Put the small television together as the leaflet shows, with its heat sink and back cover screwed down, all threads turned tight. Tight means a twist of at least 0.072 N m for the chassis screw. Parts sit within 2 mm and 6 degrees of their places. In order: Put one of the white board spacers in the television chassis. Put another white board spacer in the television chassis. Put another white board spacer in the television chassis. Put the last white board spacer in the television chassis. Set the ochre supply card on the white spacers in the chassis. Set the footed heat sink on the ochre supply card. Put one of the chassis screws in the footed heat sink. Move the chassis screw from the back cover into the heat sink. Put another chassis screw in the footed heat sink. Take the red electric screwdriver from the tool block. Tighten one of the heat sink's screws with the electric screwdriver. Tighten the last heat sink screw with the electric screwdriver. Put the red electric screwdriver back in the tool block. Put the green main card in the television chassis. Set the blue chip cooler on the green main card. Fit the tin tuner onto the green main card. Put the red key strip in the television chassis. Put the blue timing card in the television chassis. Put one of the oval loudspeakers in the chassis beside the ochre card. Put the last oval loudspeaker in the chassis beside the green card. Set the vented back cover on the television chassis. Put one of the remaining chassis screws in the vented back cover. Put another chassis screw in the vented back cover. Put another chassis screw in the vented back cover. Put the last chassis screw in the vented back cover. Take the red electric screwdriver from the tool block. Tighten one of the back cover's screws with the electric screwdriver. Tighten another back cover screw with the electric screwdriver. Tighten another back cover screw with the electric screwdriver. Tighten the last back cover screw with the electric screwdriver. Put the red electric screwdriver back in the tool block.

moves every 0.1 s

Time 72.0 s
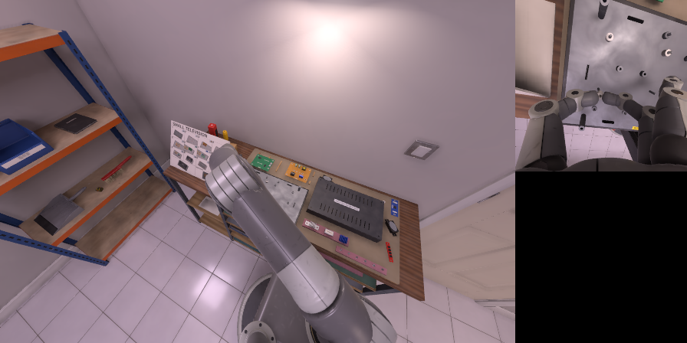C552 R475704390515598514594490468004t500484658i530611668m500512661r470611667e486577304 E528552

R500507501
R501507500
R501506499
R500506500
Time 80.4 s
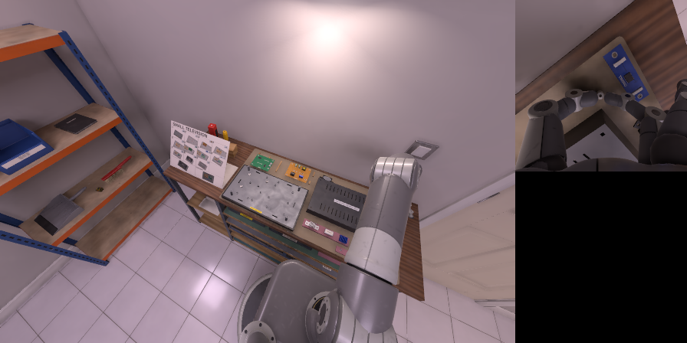C552 R678717365520598498540490409008t500483658i530624657m500515660r470624657e594596322 E528552

Rt500503500m500495500
Rt500504500m500495500
Rt500500499i500499501m500498498r500499501
Ri500495505m500497497r500494505
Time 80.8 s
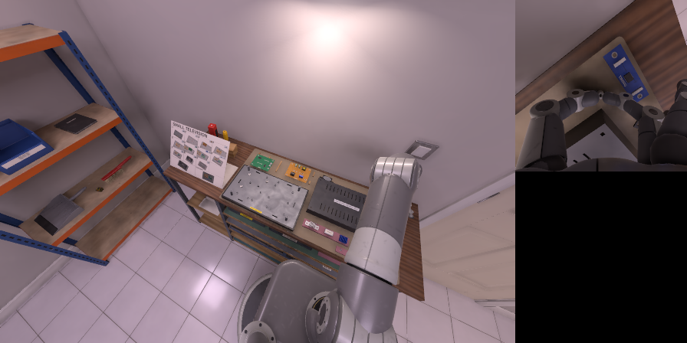C552 R678717365520598498540490409004t500485659i530624657m500512661r470624657e594596322 E528552

Rt500500498i500493506r500493506
Rt500503499i500493506m500496499r500492506
Rr500493506
Ri500495504r500493505
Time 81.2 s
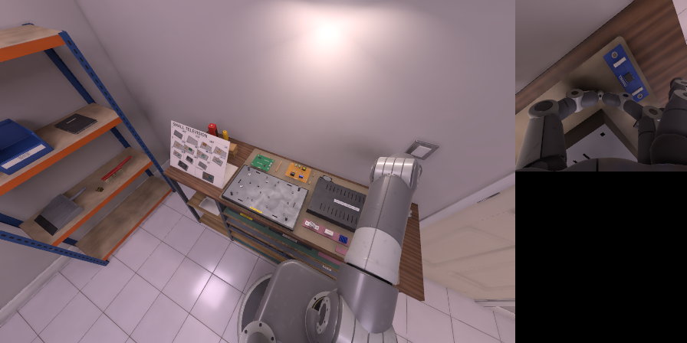C552 R678717365520598498540490409005t500484658i530617663m500512661r470616664e594596322 E528552

R500499500
R499493500
R496484500
R488476501500498500500
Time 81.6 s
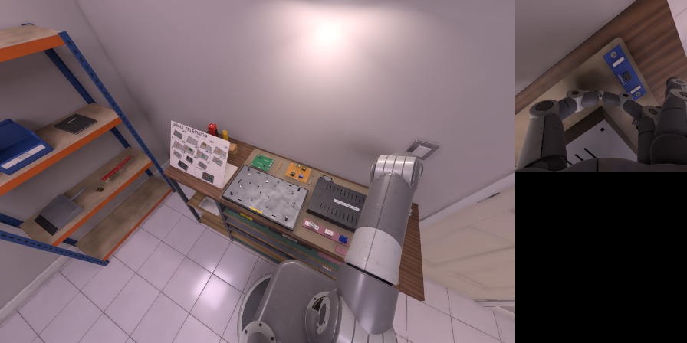C552 R677714365520598498540490409004t500484658i530614666m500512661r470611667e593593322 E528552

R478471502500497500500
R466469503500496500500
R456470503499494501500
R447478503499493501500e467463495
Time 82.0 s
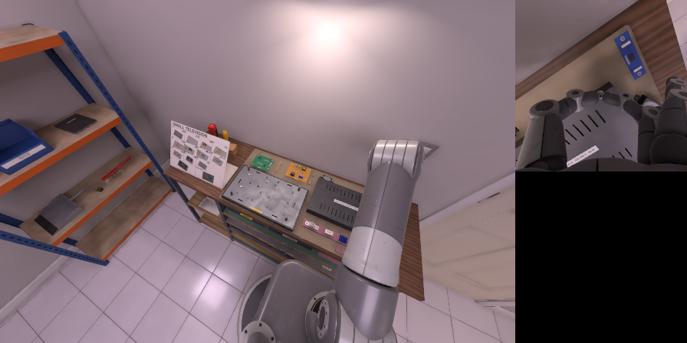C552 R663701367520598500546490412004t500484658i530614666m500512661r470611667e582577321 E528552

R441486504499493500500e464467495
R439493504499493500500
R438497505499492501500
R439499504499491501500
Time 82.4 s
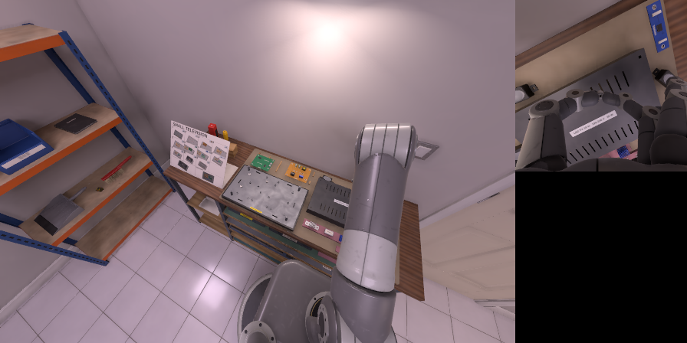C552 R637697369520598502556490418004t500484658i530614666m500512661r470611667e566565319 E528552

R439500504500491500500
R438500504500491500500
R438500504499491501500
R439500504499491501500
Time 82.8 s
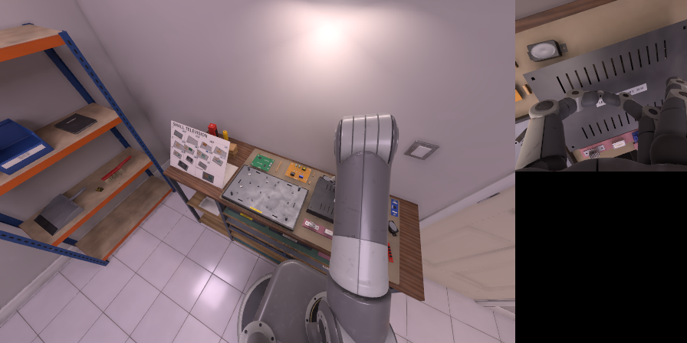C552 R609696371520598505567490427004t500484658i530614666m500512661r470611667e550558316 E528552

R440500505500491500500
R439500504500491500500
R438500504500490501500
R439500504499490501500
